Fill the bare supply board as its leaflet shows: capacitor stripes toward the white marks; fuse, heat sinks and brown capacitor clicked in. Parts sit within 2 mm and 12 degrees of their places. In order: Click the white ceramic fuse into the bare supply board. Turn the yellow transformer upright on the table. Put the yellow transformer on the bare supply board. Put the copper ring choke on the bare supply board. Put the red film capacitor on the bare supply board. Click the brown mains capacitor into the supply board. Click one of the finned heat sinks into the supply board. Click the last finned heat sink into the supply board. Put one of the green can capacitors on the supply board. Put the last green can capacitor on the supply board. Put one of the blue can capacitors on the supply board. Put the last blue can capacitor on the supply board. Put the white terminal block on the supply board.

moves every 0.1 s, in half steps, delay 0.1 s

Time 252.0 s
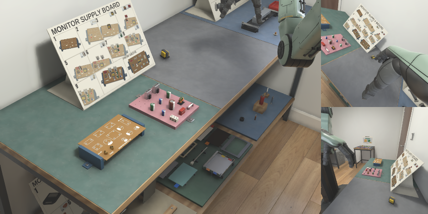C536 R586646604500600500405500532115t519487648i527625649m505626650r484626645e617640531

hold
Rm500498500
Ri497500500m500477498r500488501
Ri495500500m501448482r500451492
Ri493500499m502435455r502430465
Rm502453450r503440438
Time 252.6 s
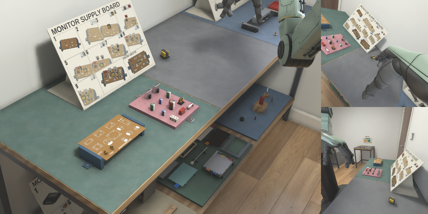C536 R586646604500600500405500532092t519487648i522623649m506573631r483576636e617640531

Rm502480464r504472445
hold
Rm500498492r500500491
Rm500500494r500500497
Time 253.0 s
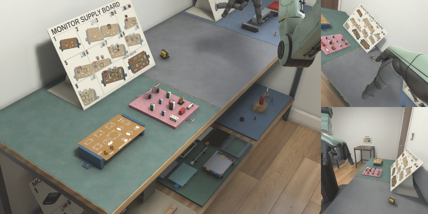C536 R586646604500600500405500532081t520487647i520621650m508553594r487549581e617640531

Rm500500496 B500500504
B500500516
B500500531
R496500499 B500500542
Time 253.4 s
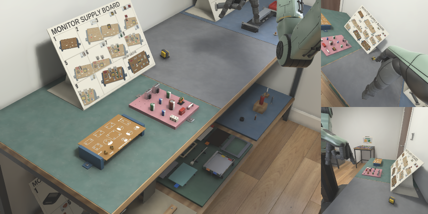C536 R580646602500600500404500528081t520487647i520621650m508553590r487548580e614640530

B500500550
B500500553
B500500551
B500500543
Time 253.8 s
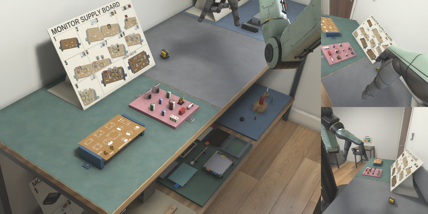C536 R558646592500600500401500512081t520487647i520621650m508553590r487548580e603640526

B500500532
B500500518
R504500501
hold
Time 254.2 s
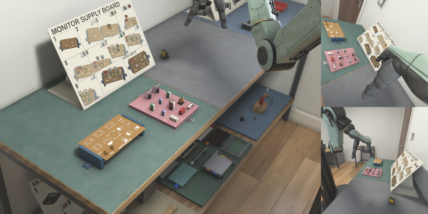C536 R551646586500600500400500506081t520487647i520621650m508553590r487548580e600640524

hold
hold
hold
hold
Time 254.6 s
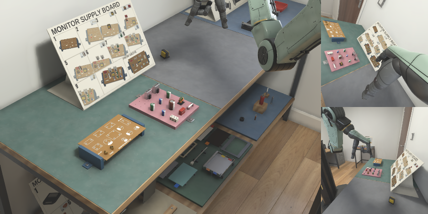C536 R551646587500600500400500506081t520487647i520621650m508553590r487548580e600640524

R500510500e500510500
R500526500e500526500
R500540500e501540499
R500550500e501544496
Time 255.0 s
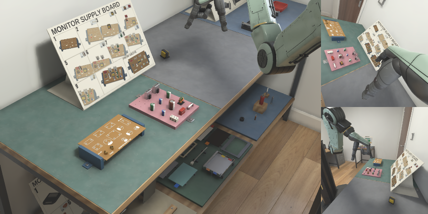C536 R551651587500600500400500506081t520487647i520621650m508553590r487548580e600645523

R500548500e501544496
R500542500e500542500
R500538500e499542501
R500530500e499538504
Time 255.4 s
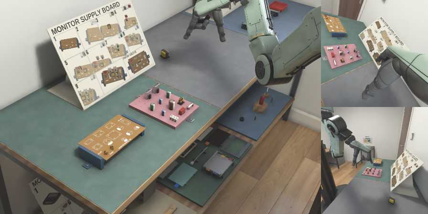C536 R551662587500600500400500506081t520487647i520621650m508553590r487548580e600655523

R500516500e499524504
hold
hold
hold
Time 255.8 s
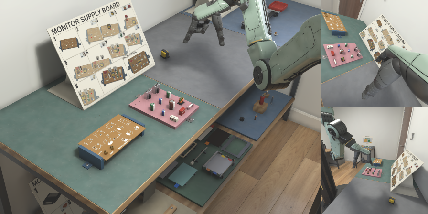C536 R551663587500600500400500506081t520487647i520621650m508553590r487548580e600658524

hold
R499500496t500501500i499500500
R499502493500502500500t500504501i500496500
R499504487500506503500t500507501i500493500
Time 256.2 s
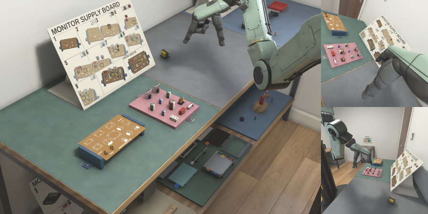C536 R551664586500600500400500507079t520489648i519619650m508553590r487548580e600658523

R496508482500508506500t500510501i500491500
R494512477500510506500t500511501i500491500
R494516475500512506500t500511500i500490500
R494520472500514506500t500511500i500489497
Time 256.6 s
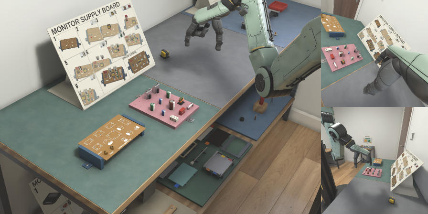C536 R550666581496600500401496515060t520501649i520607650m508553590r487548580e601663517

R494524472500512506500t500510499i500489490
R494522472500512506500t500508496i501490486
R493522470500512506500t500509489i502491484
R493522470503512506500t501511482i502491489
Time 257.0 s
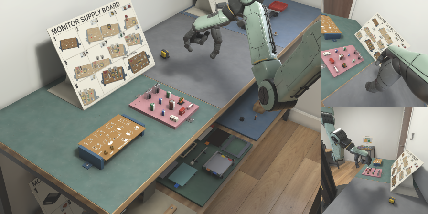C536 R548671575492600501403492524039t520514645i521592635m508553590r487548580e603668507

R494522472503514506500t502509484i502491495
R494522472500512506500t501508490i501490499
R494524472500512506500t501508496i501490500
R494524472503512506500t500509499i501489500
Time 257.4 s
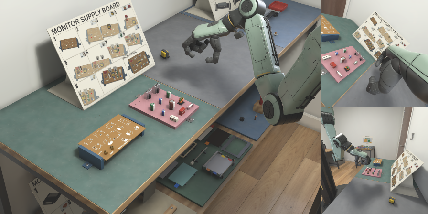C536 R547675570488599503406488532023t522525629i523581631m508553590r487548580e605671498

R494522472503512506500i501490500
R494522472501512507500t500507500i500495500
R494522472501514507500t500508500i500496500
R493522470503514506500t500509500i500498500
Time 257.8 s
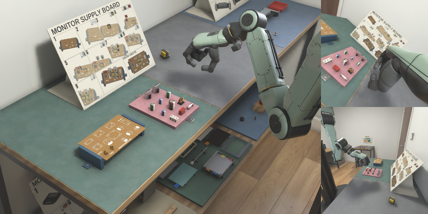C536 R545681563483598506411482542007t522535629i524571631m508553590r487548580e609676483

R493522470503512506500t500502500i500499500
R494522472503512506500t501501498i501494497m500500498r500500499
R494524472501512504500t500497500i500499500m500500499r499500500
R493524470503512506500t500502500m500500501
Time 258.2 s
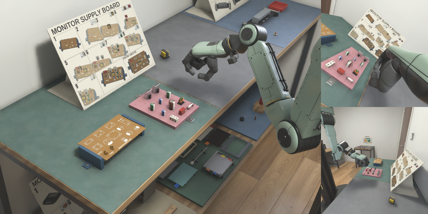C536 R544686557481598509416479550002t522539628i525567629m508552588r487548579e613677471

R493522470503512506500t500504501m500500501r500500501
R494522472503514506500t500502500i500499500
R494522472503512506500t501508497i501493496m500500497r500500498
R494522472504512504500t500502500i500501500m499500500r500500499
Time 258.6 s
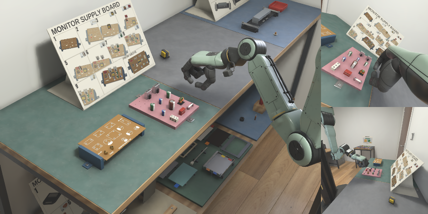C536 R542691551478597513422474558000t522542628i525567630m508552589r486549580e618677460

R494522475504510504500m500500501r500500501
R496520482503508503500r500500501
R497516489501506501500
R499512493
